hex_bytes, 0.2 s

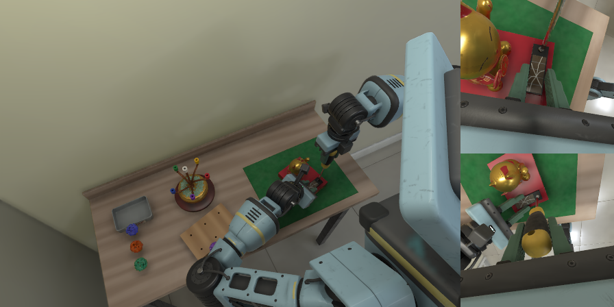R 249 786 470, -1 100 -2, 89 1 46, 33. L 211 944 444, 56 70 45, 61 2 -79, 25. Base. Camera 1769, -6 84 53, 100 7 0

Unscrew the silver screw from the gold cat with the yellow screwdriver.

8007FB803811815D47DCF800800800800800800D28800800800
